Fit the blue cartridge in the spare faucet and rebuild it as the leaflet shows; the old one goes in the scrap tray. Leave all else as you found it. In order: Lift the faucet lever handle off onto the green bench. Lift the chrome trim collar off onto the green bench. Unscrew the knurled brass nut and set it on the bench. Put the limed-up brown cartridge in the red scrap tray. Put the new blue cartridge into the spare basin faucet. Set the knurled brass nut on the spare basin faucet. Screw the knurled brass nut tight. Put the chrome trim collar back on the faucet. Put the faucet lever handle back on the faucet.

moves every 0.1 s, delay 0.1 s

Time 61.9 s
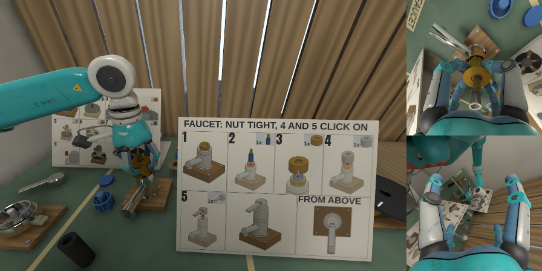C532 R543458276410542509500481598126t500427623i572500623m500572623r428500623e622492239 L458566321499600499400500509038t500528622i522500622m500476622r469500622e393522292

hold
L499497504501502500500t500475487i466499477m499535477r538499478
L499497504501504500500t500491497i487500495m500514495r515500496
L499497504501507499500t500501500i501500500m500499500r499500500
L499498503500513500500t500502500i501500500m500498500r498500500
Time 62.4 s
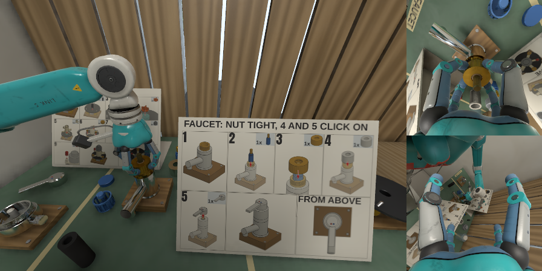C532 R543458276410542509500481598126t500427623i572500623m500572623r428500623e622492239 L458566321500600500401500514041t500529622i524500623m500475623r469500623e392521293

L499498503500529500500t500503500i502500500m500498500r497500500
L500498502501546500500m500499500
L500498501501554500500r499500500
L500498500500555500500t500499500i498500499r501500500
L500499500500554500500t500498500
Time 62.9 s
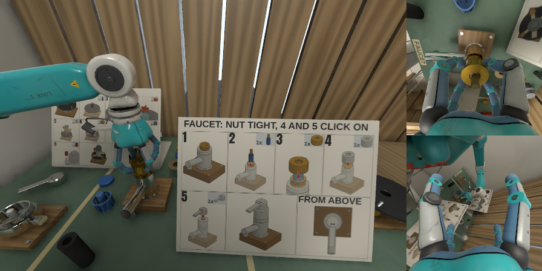C532 R543458276410542509500481598126t500427623i572500623m500572623r428500623e622492239 L458565322500600500440500580046t500532622i529500623m500472623r466500623e390513297

L500499500500554500500i496500499
L500499499500554500500i496500498r501500500
L501498500500554499500i495500498
L501498499500555499500m500500499
L501498499500555500500t500499499i494500498
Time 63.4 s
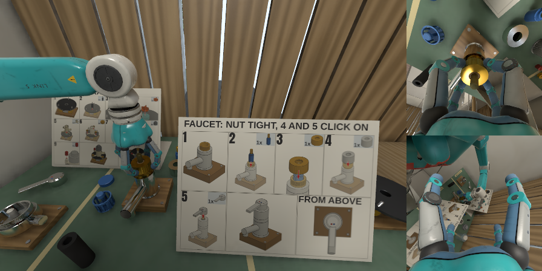C532 R543458276410542509500481598126t500427623i572500623m500572623r428500623e622492239 L458565322500600500535500594046t500531622i529500623m500472623r468500623e389506301

L501498499500554500500i493500498
L501498499500554500500
L502498499500555500500i492500498
L502498498500555500500m500501500
L501498498500554499500i491500497
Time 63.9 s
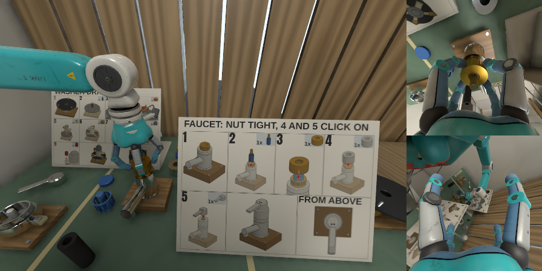C532 R543458276410542509500481598126t500427623i572500623m500572623r428500623e622492238 L457565322499600500598501521046t500530621i528500623m500471622r468500623e389499304

L502498498499554499500m500502500
L502498497500555500500
L501498497500555500500i491500497m500503500
L500498497500555500500
L500498497499554500500m500504499
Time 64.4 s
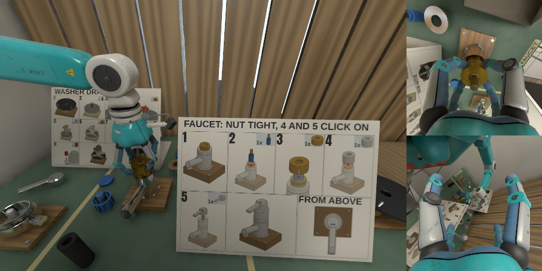C532 R543458276410542509500481598126t500427623i572500623m500572623r428500623e622492238 L458565322500600500570500429046t500530621i526500622m500470623r468500623e389494306

L500499496499554500500
L500499496500555500500
L499499497500555500500m500504499
L499499497500554500500
L499499498500554500500
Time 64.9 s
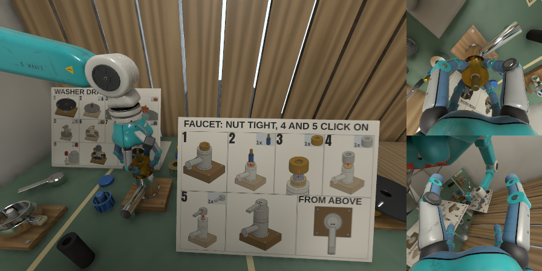C532 R543458276410542509500481598126t500427623i572500623m500572623r428500623e622492238 L458565322500600500478500403045t500530621i525500622m500471623r467500623e390489308

L499499498500554500500
L499499498500554501500i495500499
L499498498500551501500m500503499
L499498499499533500500i496500499
Lr502500500
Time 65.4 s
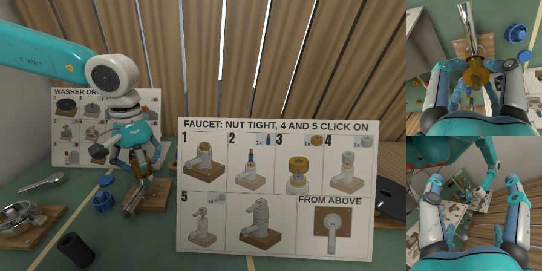C532 R543458276410542509500481598126t500427623i572500623m500572623r428500623e622492239 L458565322500600500411500455044t500530621i524500622m500472623r467500623e391486310

Li497500499m500503499r502500499
Lt500500501
Lt500497501i492500498m500509498r509500498
L499499499501498500500t500483494i475500487m500527487r528500488
L499499499501496500500t500471485i461500473m500540473r542500475
L499499499500493500500t500468480i458500465m500543466r545500468
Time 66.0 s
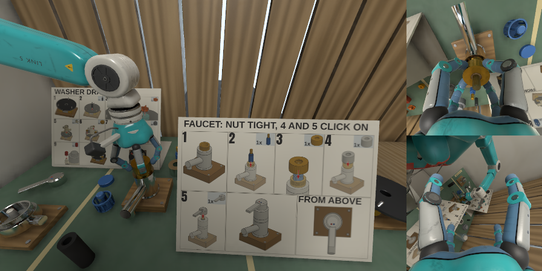C532 R543458276410542509500481598126t500427623i572500623m500572623r428500623e622492238 L458565322500600500412500453040t500528622i523500622m500475622r470500622e391486310

L499498499500487500500t500470482i458500467m500542467
L499498499500470500500r544500469
L499498499500455500500
L499497499500447500500
L499497498500445500500
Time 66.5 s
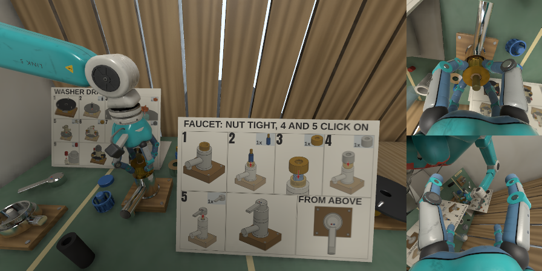C532 R543458276410542509500481598126t500427623i572500623m500572623r428500623e622492238 L458565322500600500454500411039t500527621i523500621m500475622r470500622e391489309

L498497498500445500500
L498497497500445500500
L499497497499445500500
L499497496499445500500
L499497495500445500500
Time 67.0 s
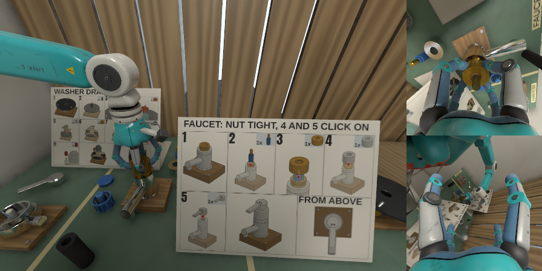C532 R543458276410542508500481598126t500427623i572500623m500572623r428500623e622492238 L458565322500600500550500413039t500527621i523500622m500475622r470500622e390493306

L499496495500445500500
L500496495499445500500
L501496495499445500500
L501496494500445499500
L502496494500445499500
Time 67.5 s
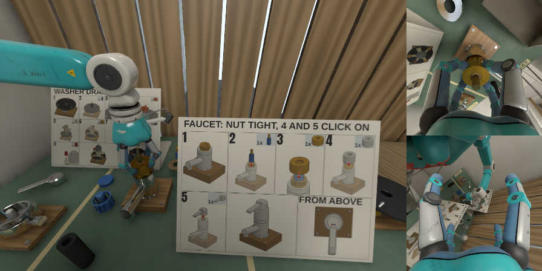C532 R543458276410542508500481598126t500427623i572500623m500572623r428500623e622492238 L457565322499600500600501496039t500527621i523500622m500475622r471500622e389498304

L502496495500446499500
L503496495500446499500i458499466e501508497
L503495496500445499500
L504495496499445499500
L504495497500445499500
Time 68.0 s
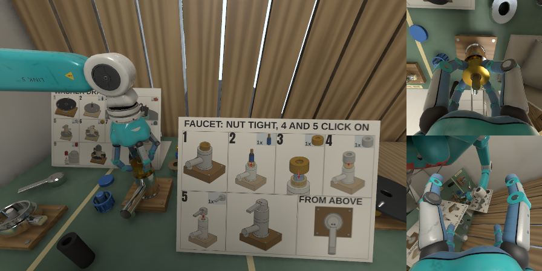C532 R543458276410542509500481598126t500427623i572500623m500572623r428500623e622492238 L457565322499600500557501582039t500527621i523500622m500475622r471500622e389503302

L504495497500445499500
L504495498501446499500
L504495499501446499500
L504495500500445499500
L504494500500445499500i458499466m501542468r543499470
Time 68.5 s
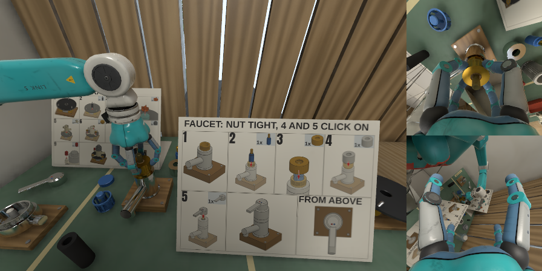C532 R543458276410542509500481598126t500427623i572500623m500572623r428500623e622492239 L457565321499600499462500592039t500527621i523500622m500475622r471500622e389510298

L503494501501445499500i458499466m501542468r544499470
L502494502501445500500i458499466m501542468r544499470
L502494502501445500500m501542467r544499469
L501494502501448500500i458499465m501542467r544499469
L500494502501467499500i458499465m502542467r544499469
